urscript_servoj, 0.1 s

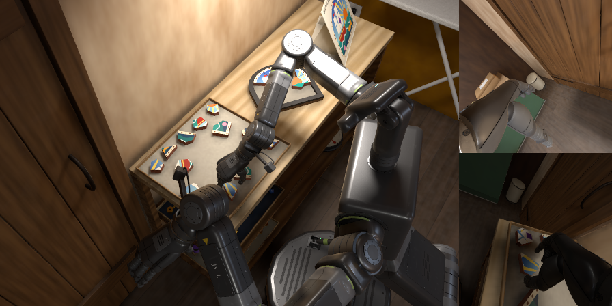R joints 108 29 -112 119 57 -48 62, 430 3 49, 0 0 -100, 71 70 0, 36, tips 15 11 125, 15 82 125, 6 43 74, -10 41 66, -21 40 59. L joints 131 64 -82 102 75 -115 66, 447 398 363, 0 -1 -100, -76 -65 1, 96, tips 15 12 123, 21 -106 124, 4 -106 125, -13 -107 122, -28 -104 102. Torso joints 217. Base. Camera 189 665 1240, 20 -54 -82, -95 -33 -1
servoj([1.8835, 0.5143, -1.9519, 2.0829, 0.9879, -0.8298, 1.0764]) # right
rq_move(158) # right
set_thumb([0.015, 0.011, 0.125]) # right
set_index([0.015, 0.082, 0.125]) # right
set_middle([0.006, 0.043, 0.074]) # right
set_ring([-0.010, 0.041, 0.066]) # right
set_little([-0.021, 0.040, 0.059]) # right
servoj([2.2843, 1.1178, -1.4262, 1.7749, 1.3093, -2.0022, 1.1564]) # left
rq_move(0) # left
set_thumb([0.015, 0.012, 0.123]) # left
set_index([0.021, -0.106, 0.124]) # left
set_middle([0.004, -0.106, 0.125]) # left
set_ring([-0.013, -0.107, 0.122]) # left
set_little([-0.028, -0.104, 0.102]) # left
set_torso([0.217])
set_base([0.000, 0.000, 0.0000])

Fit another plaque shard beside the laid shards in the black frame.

servoj([1.8757, 0.5136, -1.9537, 2.0800, 0.9786, -0.8286, 1.0784]) # right
rq_move(169) # right
set_thumb([0.015, 0.015, 0.125]) # right
set_index([0.015, 0.077, 0.125]) # right
set_middle([0.006, 0.044, 0.074]) # right
set_base([0.000, 0.000, 0.0001])
